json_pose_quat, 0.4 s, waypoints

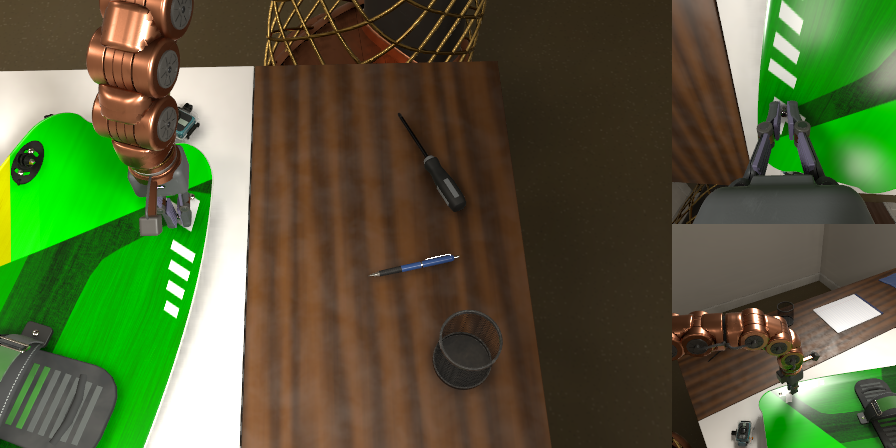R 736 295 75, 3 9 -100, 75 -66 -4, 8. Camera 954 839 1082, -32 -33 -89, -70 72 -1
{"arm": {"position": [0.736, 0.295, 0.075], "rotation": [0.037, -0.912, -0.408, -0.031], "gripper": 0.008}}

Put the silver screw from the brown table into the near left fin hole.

{"arm": {"position": [0.736, 0.295, 0.073], "gripper": 0.000}}
